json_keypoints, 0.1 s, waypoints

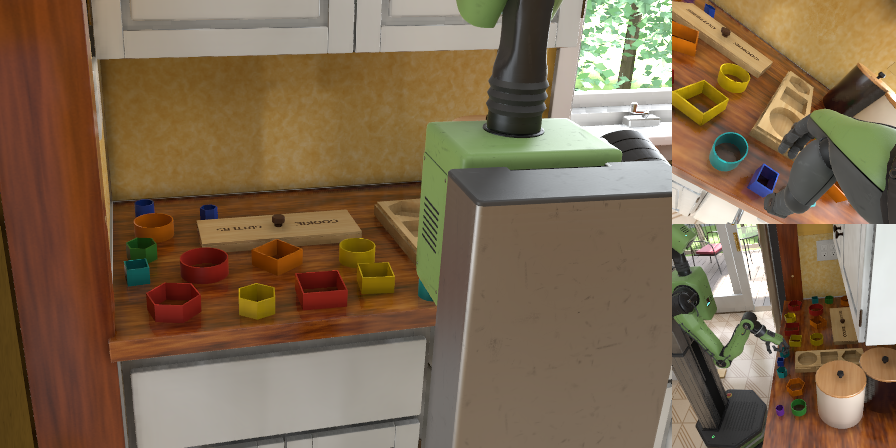R 479 -149 87, -1 0 -100, 100 2 -1, 56, tips 15 11 124, 24 81 125, 6 83 125, -10 40 66. Base. Camera -776 372 710, 90 -18 -39, -19 -98 2
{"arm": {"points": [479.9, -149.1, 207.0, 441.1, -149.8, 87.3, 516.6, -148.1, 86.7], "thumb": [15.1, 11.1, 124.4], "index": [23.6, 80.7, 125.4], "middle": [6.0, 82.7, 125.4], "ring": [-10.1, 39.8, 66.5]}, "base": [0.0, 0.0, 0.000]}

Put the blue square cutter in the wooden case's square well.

{"arm": {"points": [486.7, -148.2, 209.3, 451.0, -149.2, 89.3, 522.3, -147.1, 89.3], "thumb": [15.1, 12.3, 124.4], "index": [23.6, 79.6, 125.4], "middle": [6.0, 79.8, 125.4], "ring": [-10.1, 39.8, 66.4]}}
